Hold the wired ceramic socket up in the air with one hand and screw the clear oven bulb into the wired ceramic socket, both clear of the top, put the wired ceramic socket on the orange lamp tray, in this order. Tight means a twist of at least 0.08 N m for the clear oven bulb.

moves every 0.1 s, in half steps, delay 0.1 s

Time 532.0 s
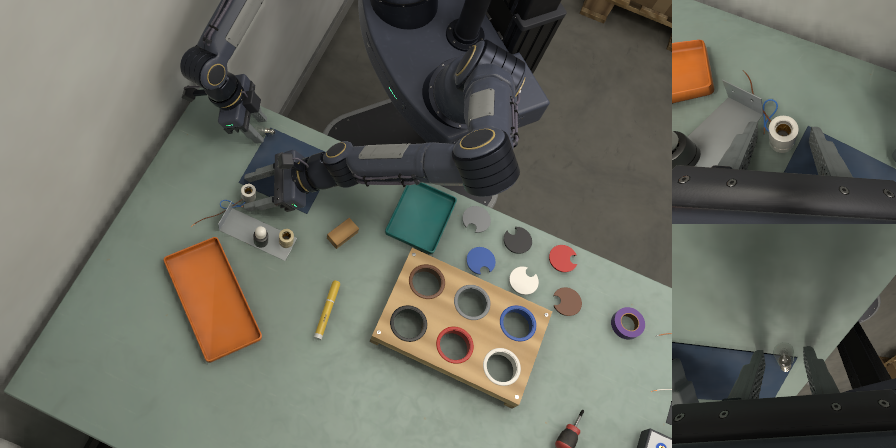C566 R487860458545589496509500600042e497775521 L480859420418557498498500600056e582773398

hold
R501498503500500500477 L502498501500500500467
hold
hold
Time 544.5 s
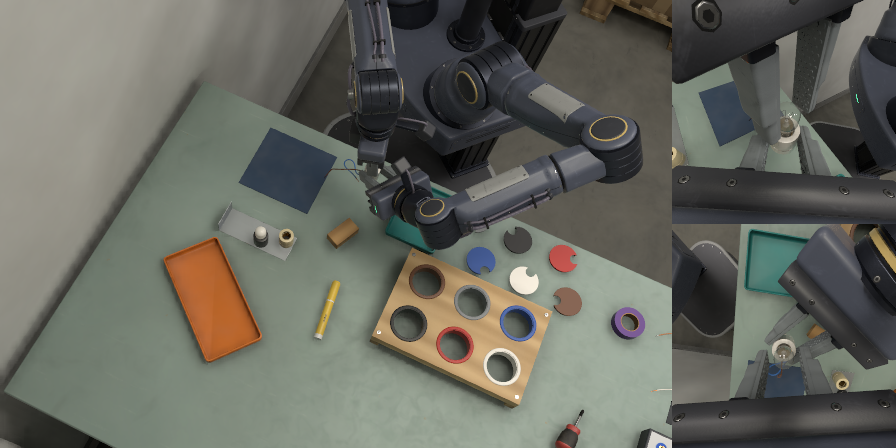C566 R542818418510600498481499402033e530767498 L541828420458557571586500551029e635771406

R500500504499396509500
R499500502499396502500
R501500503499394502500
R502498504500394500500e489512496
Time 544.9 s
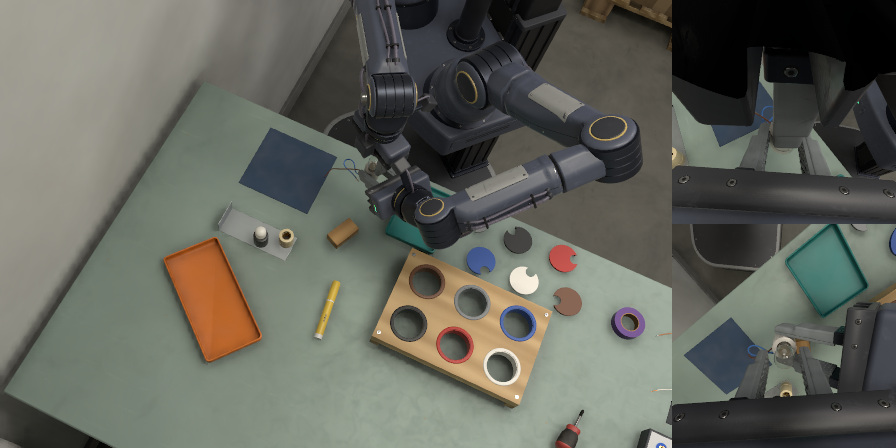C566 R541818418500600500564500423033e533768496 L541828420458557571586500551029e635771406

R501498503500398500500
R501500503498410499500
R502500504500426500485
R501498503500458500500
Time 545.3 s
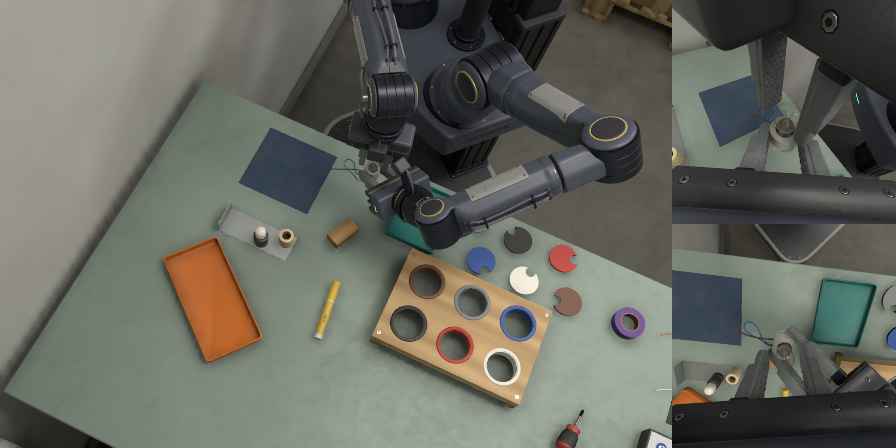C566 R541819418500600500599500484033e530770496 L541828420458557571586500551029e635771405

hold
hold
hold
R501498503
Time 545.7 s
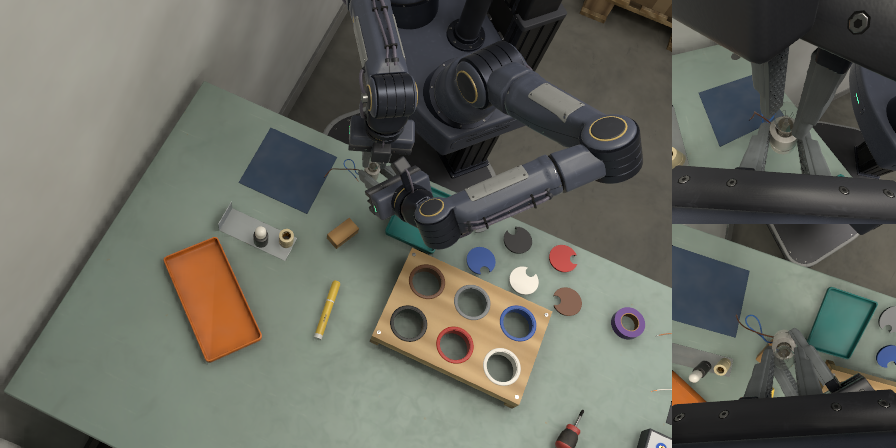C566 R541818418500600500600500496021e530770495 L541828420458557571586500551029e635771405

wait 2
R501498503500546500500
R501498503500590500500
R501498503499608502500
R501498503499610502500
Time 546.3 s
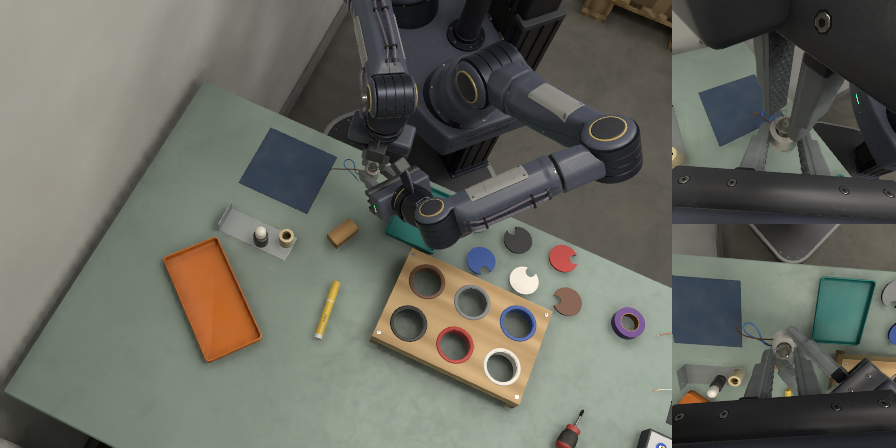C566 R541818418500600500597500474021e531770495 L541828420458557571586500551029e635771405

R501498503500612500500
R501498503500612500500
R501498503499610502500e506498501
R501498503499608502500
